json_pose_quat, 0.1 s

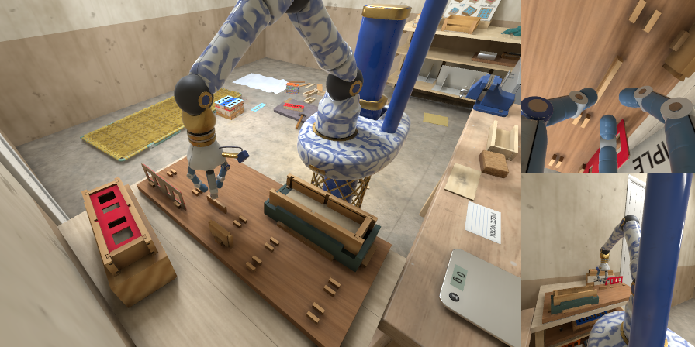R 560 -92 101, 0 0 -100, 100 -1 0, 26, tips 0 -21 146, 18 11 146, -18 10 147. Base. Camera 824 308 544, -57 -50 -65, -65 76 -1
{"arm": {"position": [0.560, -0.092, 0.101], "rotation": [0.001, 0.711, 0.703, -0.001], "gripper": 0.026, "thumb": [0.000, -0.021, 0.146], "index": [0.018, 0.011, 0.146], "middle": [-0.018, 0.010, 0.147]}, "base": [0.000, 0.000, 0.000]}

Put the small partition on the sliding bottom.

{"arm": {"position": [0.560, -0.091, 0.096], "middle": [-0.018, 0.011, 0.147]}}
